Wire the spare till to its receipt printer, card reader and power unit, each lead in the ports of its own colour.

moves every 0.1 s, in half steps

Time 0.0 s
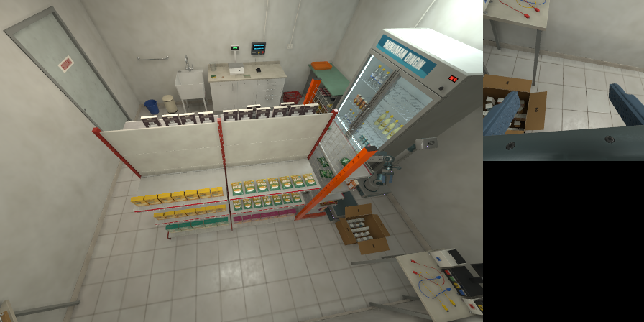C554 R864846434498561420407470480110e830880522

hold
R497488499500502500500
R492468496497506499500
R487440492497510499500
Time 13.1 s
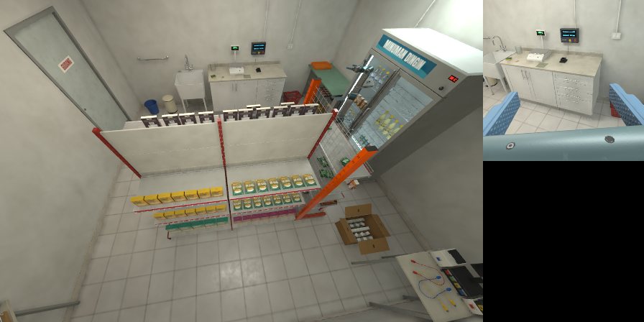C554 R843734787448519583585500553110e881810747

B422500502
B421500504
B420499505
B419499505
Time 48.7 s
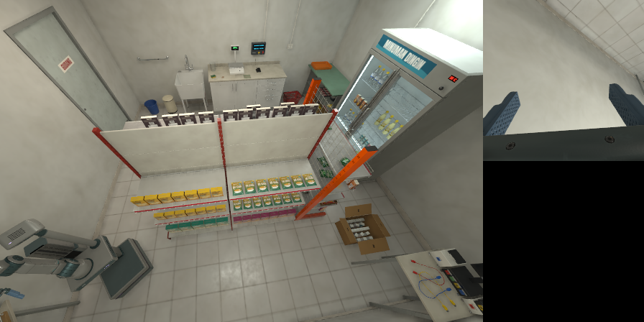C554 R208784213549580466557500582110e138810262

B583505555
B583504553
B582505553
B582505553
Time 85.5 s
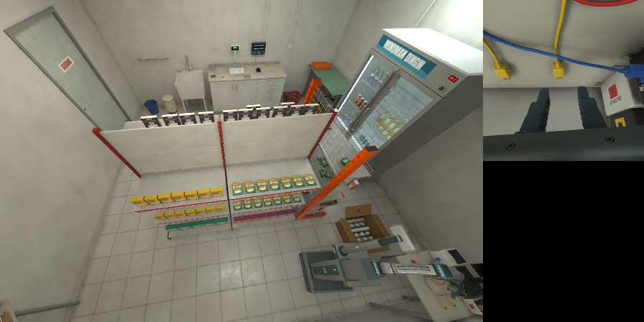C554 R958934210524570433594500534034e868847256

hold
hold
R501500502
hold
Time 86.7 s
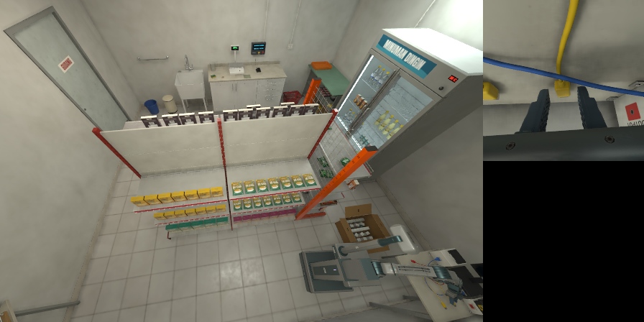C554 R960946199523570433594500533034e874856252

R501506497
hold
R500498500500500500466
hold
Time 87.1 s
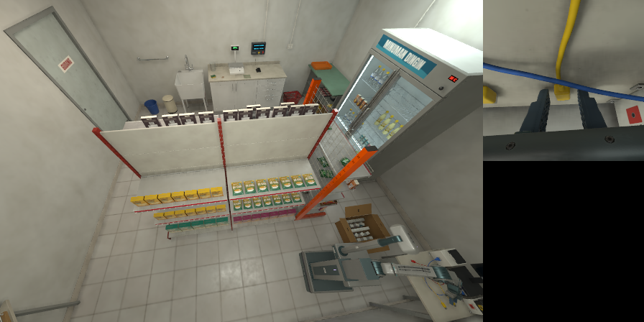C554 R961947199523570433594500533032e874857252

hold
hold
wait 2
R499476504500498500500
R501452508500494500500
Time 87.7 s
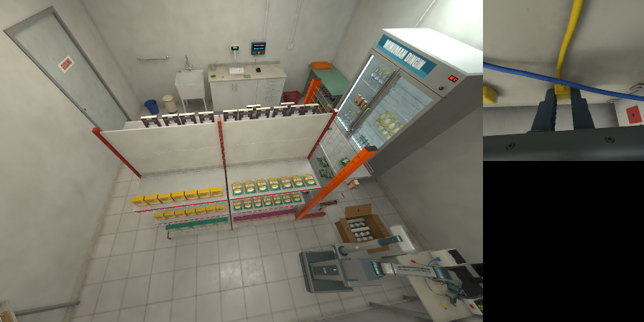C554 R961946199524570433594500533017e874856252

R500436519499478498500
R503442528499460498500
R503456535497446499500
R505470536498442501500
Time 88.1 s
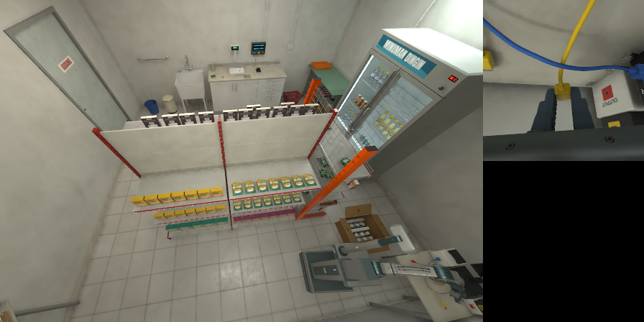C554 R961934204540569439584499554017e866844252

R506484538500440500500
R507488540500442500500
R503494535500448500500e477476507
R503498530500454500500e486484509
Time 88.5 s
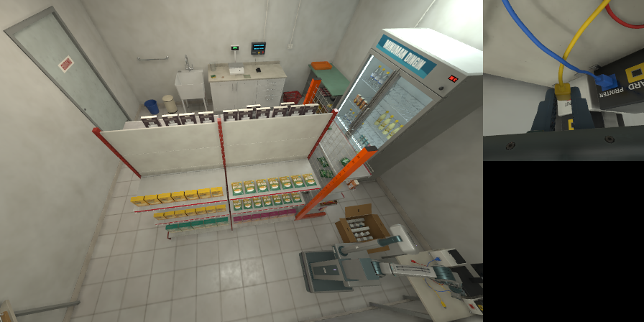C554 R962932211560569459557500582017e859837252

R505502530502458499500e487490485
R503508530502458499500e480494439
R503508530500456500500
R507508534499450498500
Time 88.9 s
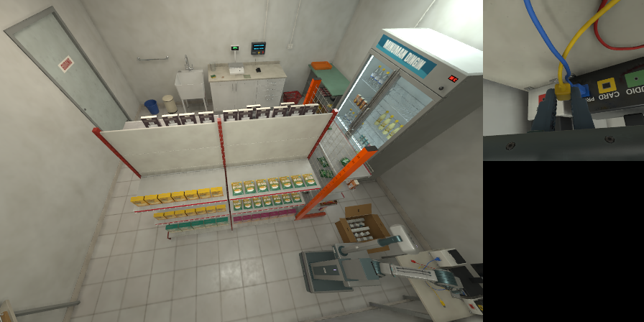C554 R964933217569569478530500595017e856836243

R511510541499444498500
R517518541501446497500
R524526541501452497500
R527534531499466498500
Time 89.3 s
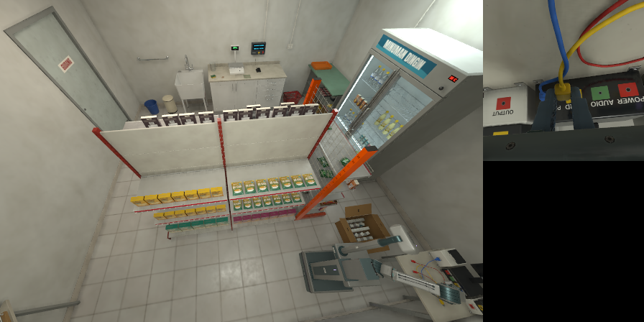C554 R967937225573568504495500600017e854843223

R529534518499482498500
R523526512
hold
hold
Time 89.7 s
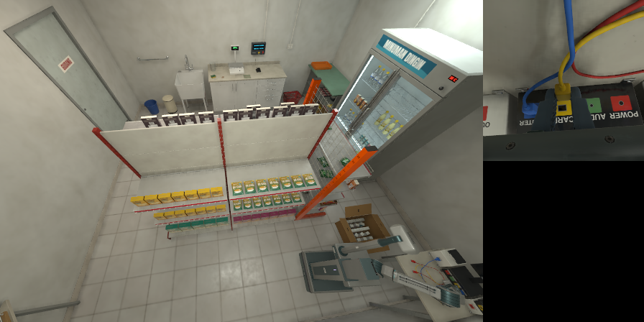C554 R971942228573568509487500599017e857849220

hold
hold
R514496498501500502500
R526492496
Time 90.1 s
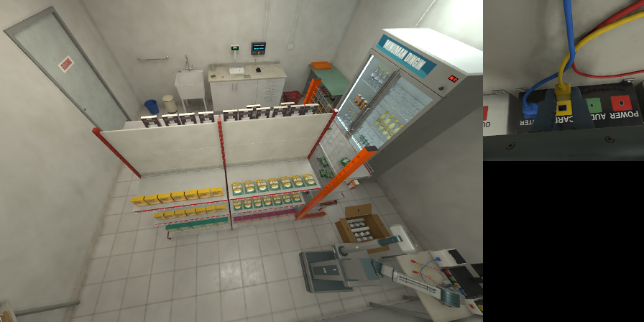C554 R971942228573568509487500599017e858849221

R535490497499500503500
R530492497
R525494500
R517498501500502500500
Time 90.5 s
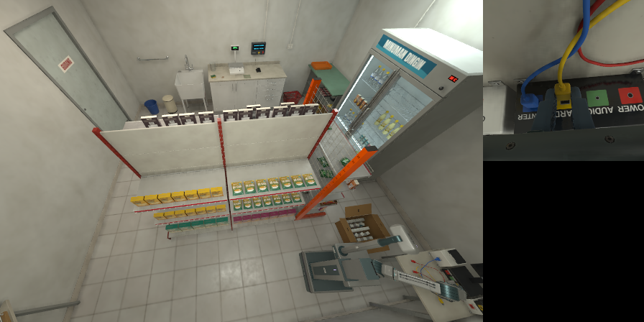C554 R978940227572569509487500599017e862850228

R511498501
hold
hold
hold
R501500502
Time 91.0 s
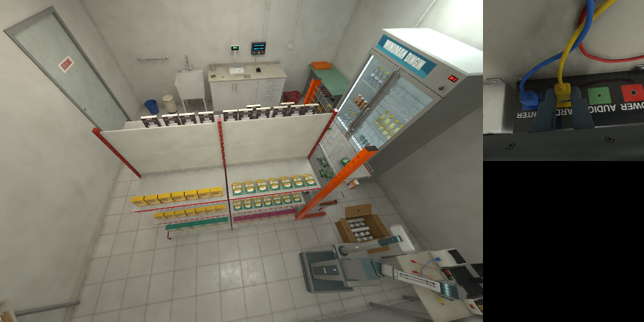C554 R979940227572569509488500599017e863850229

R503500503
R506500504
R509500503
R511500501
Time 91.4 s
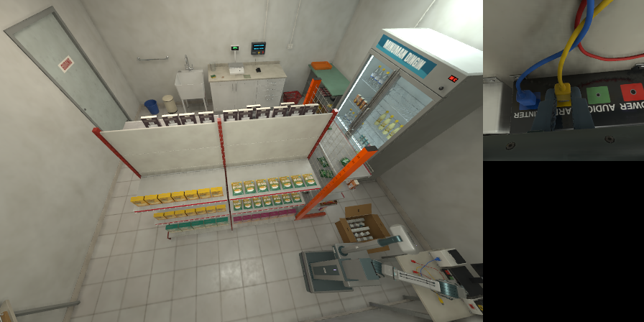C554 R980940228572569509488500599017e864850230

R513500500
R513500502
R518500503
R515500501
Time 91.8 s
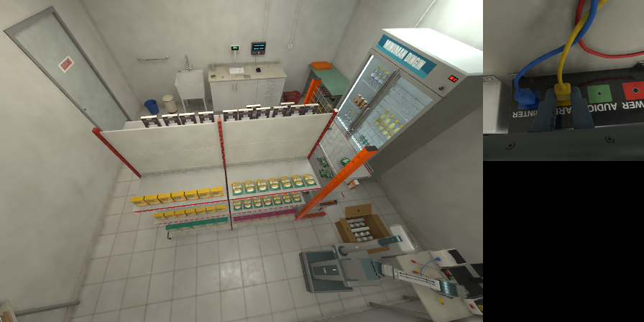C554 R982940228572569509488500599017e866851232

R520500502
R523500501
R526500502
R523500501
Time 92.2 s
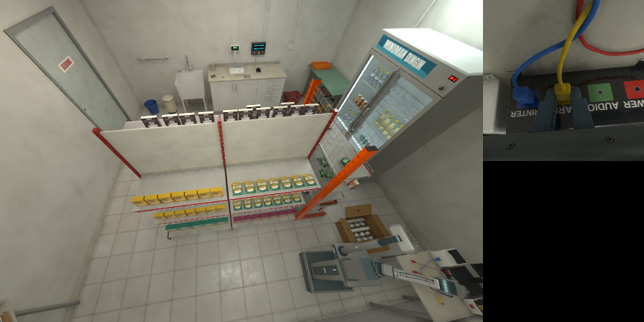C554 R983940228571570509487500599017e867852234

R528500502
R504504501500500500500
R504502501499500498500
hold
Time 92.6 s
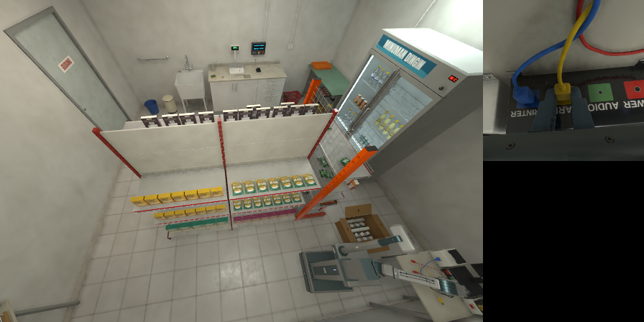C554 R983940228571570509487500599017e867852234

hold
hold
hold
R507500502501500497500
hold
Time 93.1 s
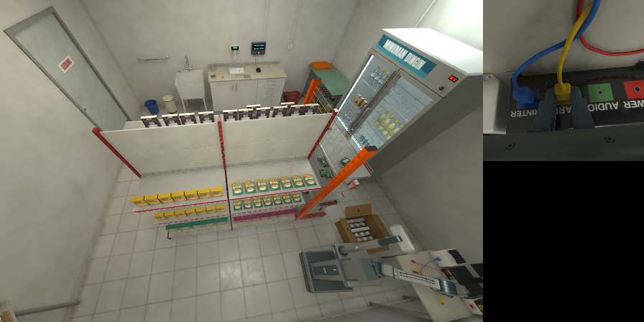C554 R983940228571569509487500599017e867852233

hold
hold
R501500502
R496500501
hold
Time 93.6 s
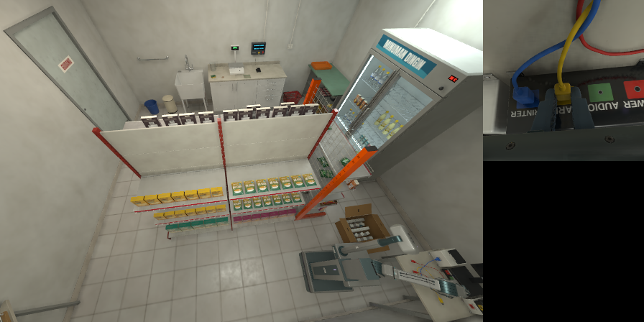C554 R983940228572569509487500599017e866852232

R496500499
R496500499500500500500
hold
hold
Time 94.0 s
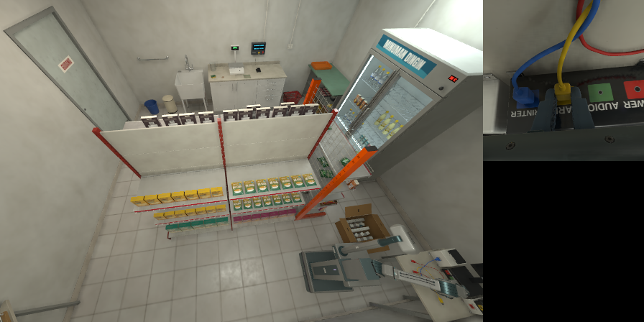C554 R983940228572568509487500599017e866852232

R500498500
hold
hold
hold
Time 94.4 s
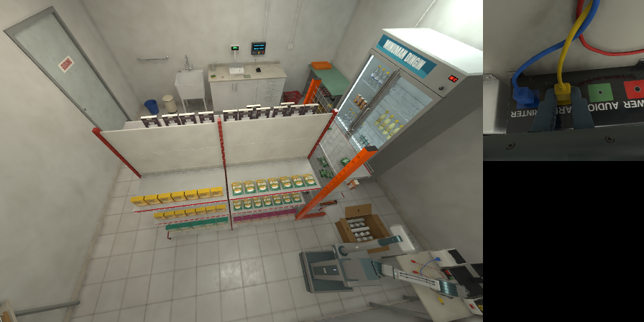C554 R983940228572569509487500599017e866852232

R498500501500500500517
hold
hold
hold
R494492500
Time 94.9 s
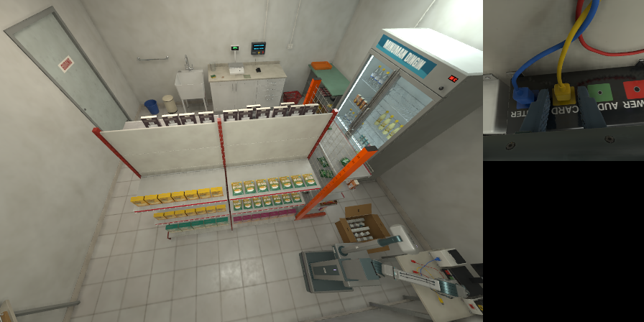C554 R983940228572569509487500599034e866852232

R480472502500496500500
R464456507500486500500
R452452515500468500500
R449462525499452503500
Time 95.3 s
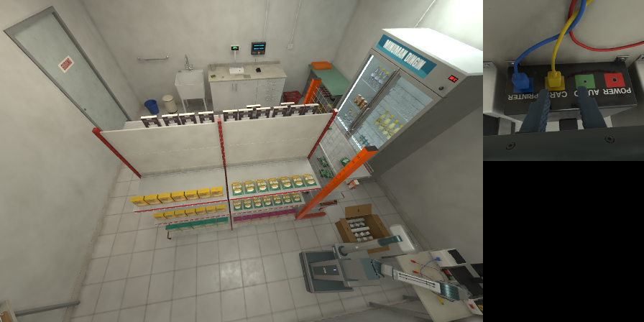C554 R975932230570569519474500596034e860846228

R450470527499442503500
R454478527499438503500
R455484525501436502500
R457488524501436502500
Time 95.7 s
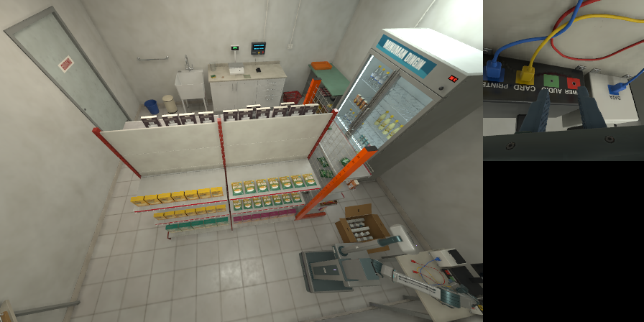C554 R966928236555570545437500577034e855847220

R457490522499436503500
R457492522499438503500
R456494520499438503500
R456494520499438503500
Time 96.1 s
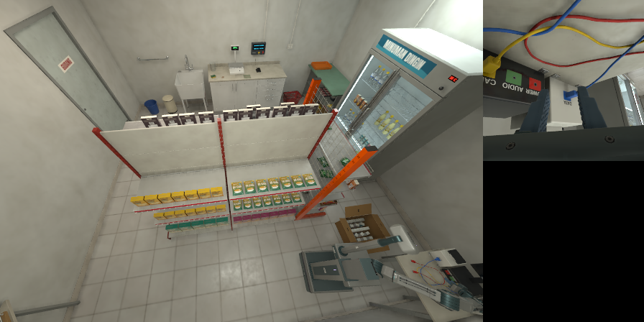C554 R958926240530572563410500544034e857852216

R457496518498438501500
R459496517498438501500
R459498515498438501500
R459498517498438501500
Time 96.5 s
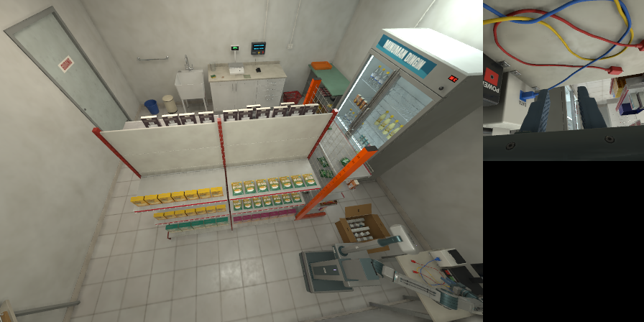C554 R949926243502573568400500502034e863859216

R456500514498438501500
R458502513498438501500
R457502512498438501500
R460502513498438501500
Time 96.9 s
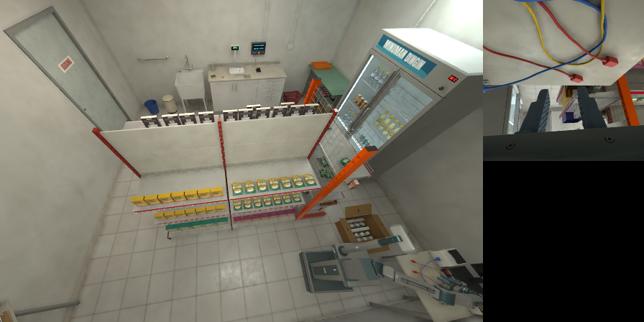C554 R941926246473574561408500460034e870866221

R459504511497438499500
R459508511497438499500
R459508509499438498500
R459510509500438500500
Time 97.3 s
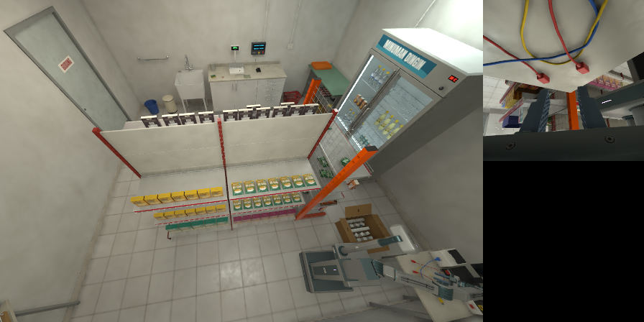C554 R933927248451576544434501425034e874869227

R459512509499438498500
R461516508497442499500
R461518510497448499500
R465526509499460498500
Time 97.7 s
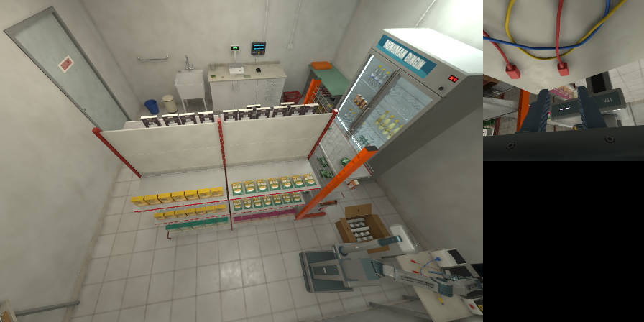C554 R925931250439576521467500406034e875867232

R471532509500476500500
R479530507500490500500e495488504
R489520504
hold
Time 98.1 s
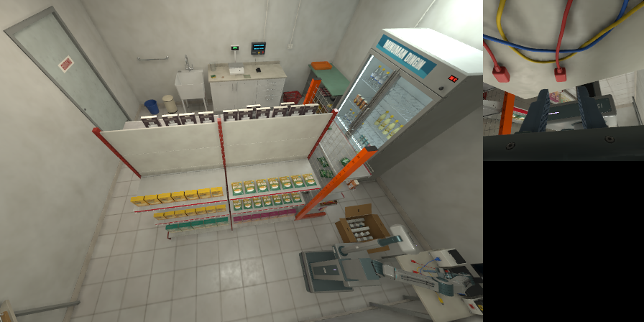C554 R921936252438577517474500403034e874864233

hold
hold
R482518508
R463538516500498500500
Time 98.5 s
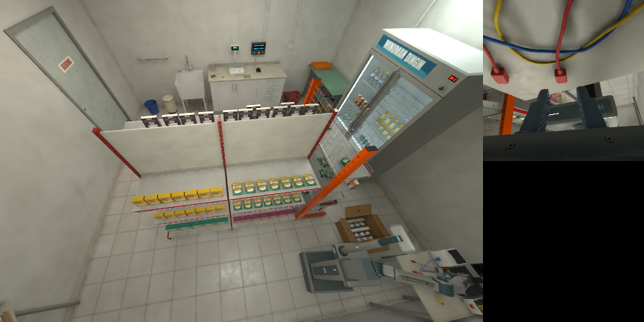C554 R919938252438577517474500403034e873864233

R457546518
R467542515
R477536507
R485530505
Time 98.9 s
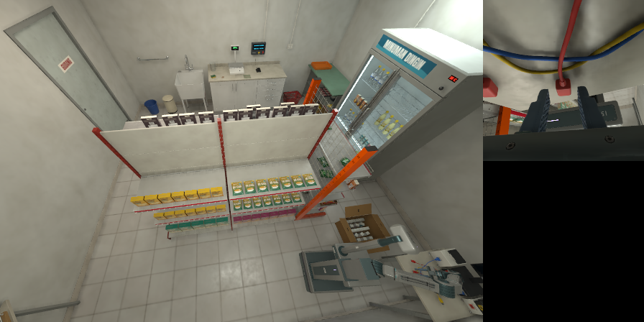C554 R913946255438577516475500403034e872862231

R492518502
hold
hold
R500498500500500500466
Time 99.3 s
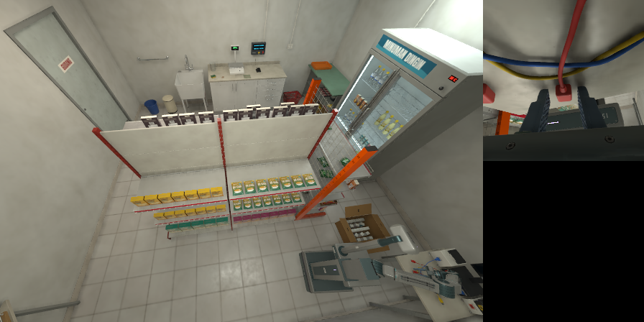C554 R912948255438577516475500403029e872862230

hold
hold
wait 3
R506476500500502500500
R513452500500510500500
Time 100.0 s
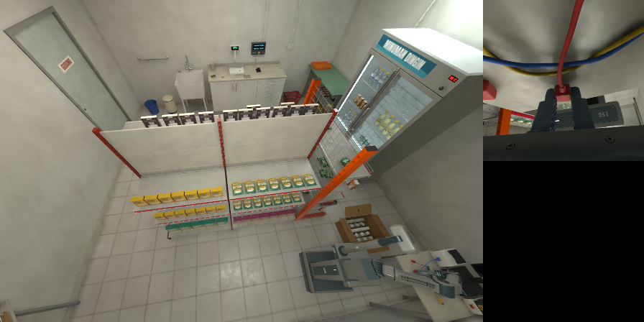C554 R913945255438577517474500404017e872862231

R521444502500528500500
R527454504500544500500
R533466504501556502500
R533474506503560501500
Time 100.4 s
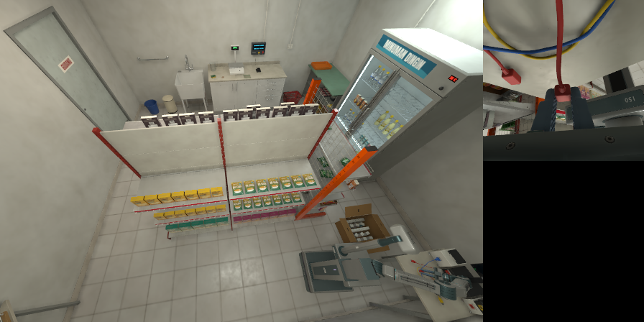C554 R919936256446576535445500416017e869859228

R533482506503562501500
R533486504501562502500
R535488504500562500500
R535490504500564500500
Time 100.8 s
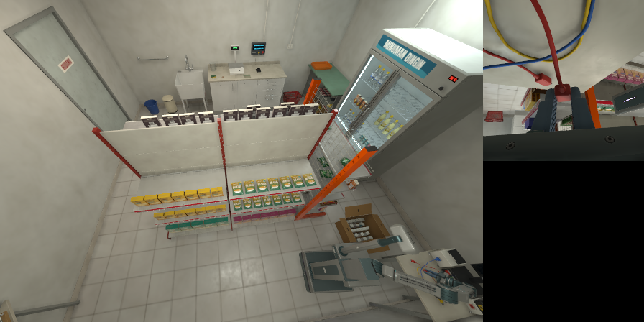C554 R926934257465575556415500447017e865856224

R537492503502564499500
R537494503502562499500
R538496500502562499500
R538496500502562499500
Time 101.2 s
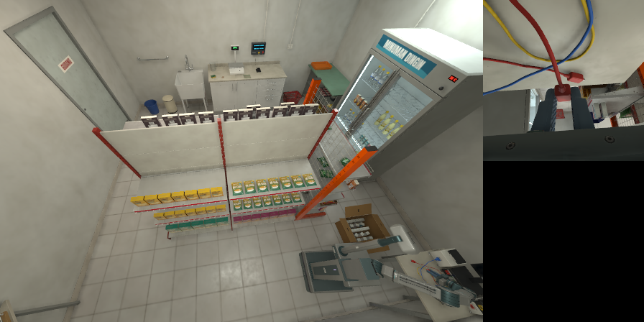C554 R933932257492574566401500488017e859850220

R537496499502562499500
R539498498500562500500
R539500496500562500500
R541502495502562499500
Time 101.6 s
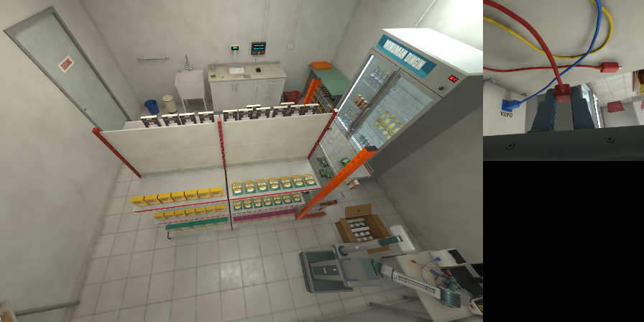C554 R941932256521574564405500531017e853844220

R540502493502562499500
R540502493501562497500
R540504493499562498500
R541506491499562498500
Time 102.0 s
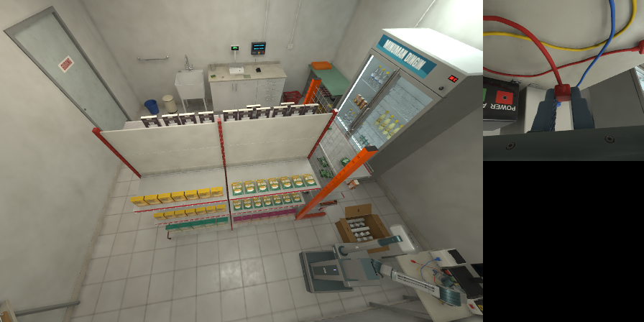C554 R949933255546573550426500568017e850839223

R543508490500562500500
R543510490499562498500
R545512490499562498500
R547514489499560498500
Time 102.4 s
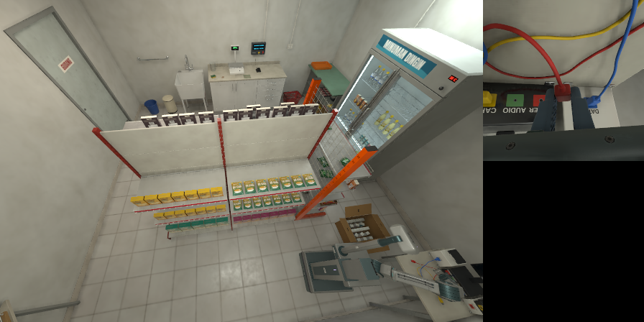C554 R958935253564572527461500592017e851837229

R551520488499554498500
R550524492499546498500
R545528496499528498500
R538526500500512500500
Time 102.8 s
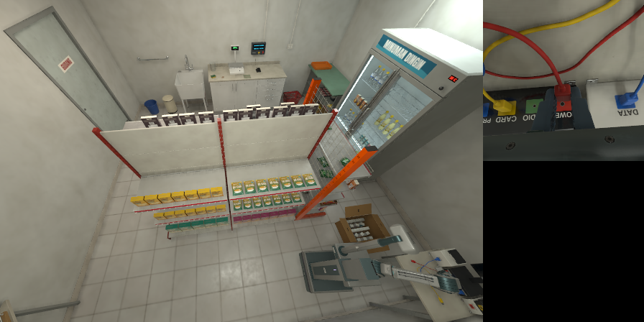C554 R967940251569572509487500599017e858840238

R523518499
R508508499500500500500
hold
hold
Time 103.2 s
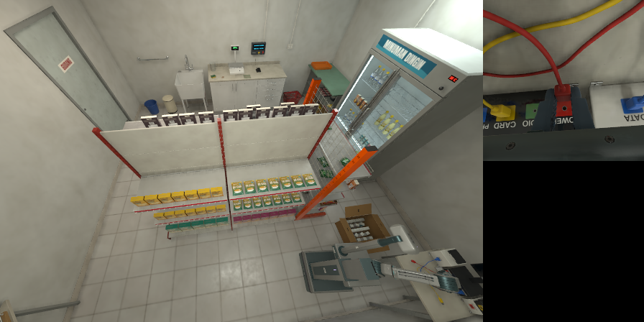C554 R969941251569572508488500599017e861842240

hold
R513494502
R525492500501500497500
R532492502
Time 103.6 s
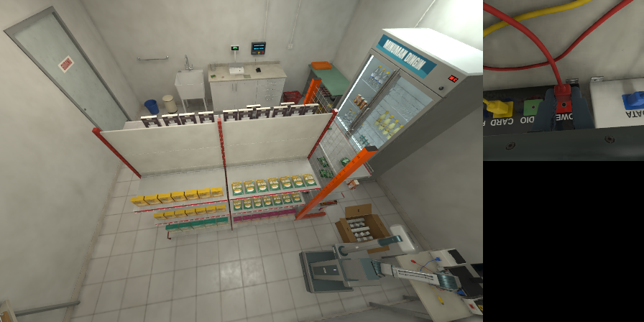C554 R972941251570571509487500599017e862843242

R529496499
R524496503
R518498503
R511498501
